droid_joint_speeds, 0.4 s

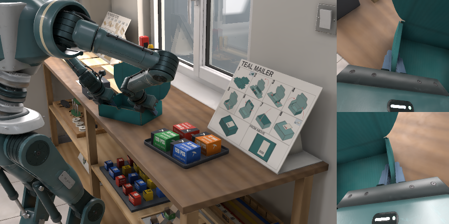R joints 57 49 -101 107 6 -55 92, 486 -201 31, 69 3 -72, 6 -100 1, 13. L joints 73 8 -123 93 25 -72 120, 468 12 22, 66 3 -75, 7 -100 1, 9. Torso joints 398. Base. Camera -821 -1225 669, 76 55 -36, 58 -81 -1

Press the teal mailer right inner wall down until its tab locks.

[0.00, 0.00, 0.00, 0.00, -0.01, 0.01, 0.00, 0.92, 0.00, 0.00, 0.00, 0.00, 0.00, 0.00, 0.00, 0.96, 0.000, 0.000, 0.000, 0.000]
